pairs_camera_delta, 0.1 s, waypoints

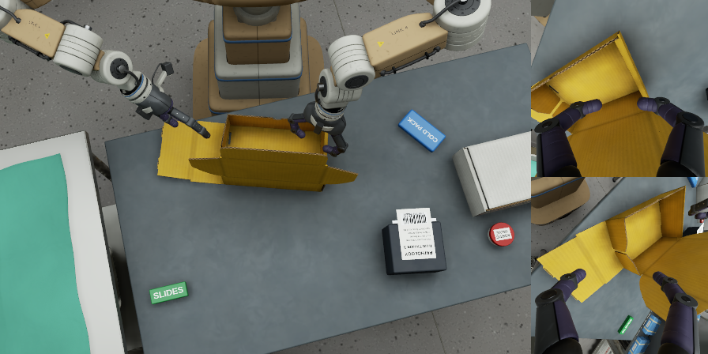R -174 -111 1211, 54 43 72, 69 26 -67, 100, tips 0 -58 146, 0 58 147. L 108 -75 1220, -14 41 90, 86 50 -10, 46, tips 0 32 130, 0 -31 130. Base. Camera 1280, 0 -24 -97

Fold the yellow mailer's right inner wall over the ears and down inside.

R: position x=-20 y=+11 z=+22 rotation rx=+3.0 ry=-5.4 rz=+4.9 grip=-13 thumb thumb_x=+0 thumb_y=+5 thumb_z=+0 index index_x=+0 index_y=-10 index_z=+0 | L: position x=-16 y=+1 z=+1 rotation rx=+0.5 ry=+4.9 rz=+16.9 grip=+1 thumb thumb_x=+0 thumb_y=+1 thumb_z=+1 index index_x=+0 index_y=+0 index_z=+0 | base forward=+0 left=+0 turn_left=+0.0
